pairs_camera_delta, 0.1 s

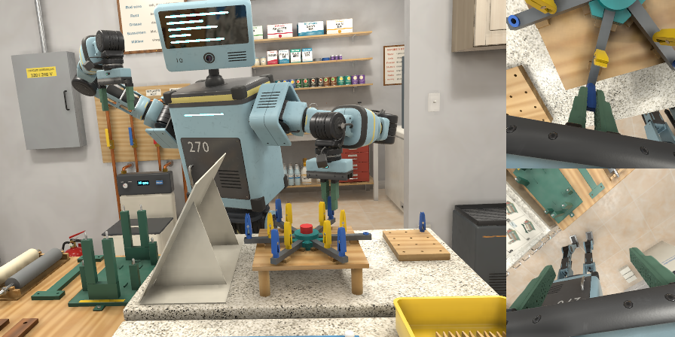R -448 -205 1360, 6 98 18, -87 -4 50, 110. L 203 95 1082, 7 98 18, -82 -5 57, 11. Base. Camera 1336, -6 -98 -18

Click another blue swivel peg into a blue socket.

R: position x=+0 y=+0 z=+0 | L: position x=+0 y=+2 z=-1 grip=-11 | base forward=+0 left=+0 turn_left=+0.0
